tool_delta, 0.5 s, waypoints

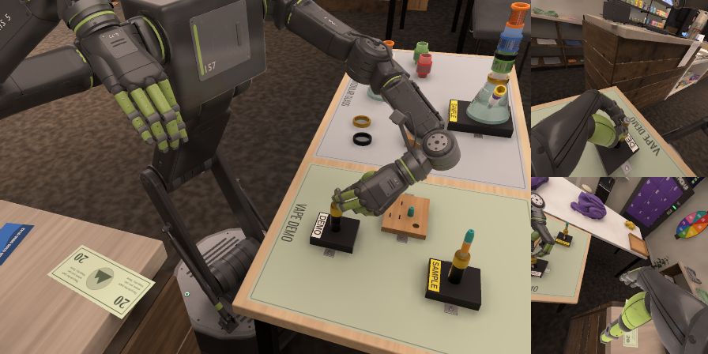R -184 310 525, 0 100 0, 72 0 -70, 96, tips 15 -12 123, 21 106 124, 4 106 125, -13 107 122, -28 104 102. L 125 610 671, -60 67 43, 60 1 80, 4, tips 16 -36 124, 23 -56 125, 7 -54 125, -10 -43 56, -22 -42 50. Base. Camera 738, -4 63 78, 100 7 0

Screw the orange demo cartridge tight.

R500500500 L500501503499500500504t500503500i500497500m501497500r500500500l501500500 B500500500
